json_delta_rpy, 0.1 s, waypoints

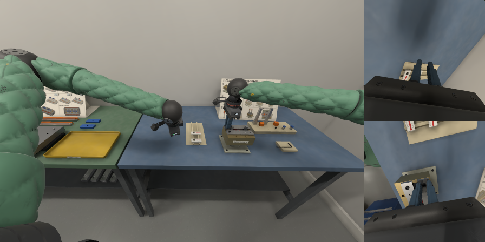R 722 -103 128, 0 -1 -100, 97 24 0, 14. L 627 174 114, 49 11 -87, 79 38 49, 15. Base. Camera 149 21 535, 79 19 -58, 23 -97 0

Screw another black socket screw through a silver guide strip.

{"right": {"position": {"x": -0.2, "y": 0.2, "z": 0.6}, "rotation": {"roll": 0.5, "pitch": -0.1, "yaw": 50.6}}, "left": {"position": {"x": -0.1, "y": -0.3, "z": 0.1}}, "base": {"forward": -0.1, "left": 0.5, "turn_left": 0.0}}
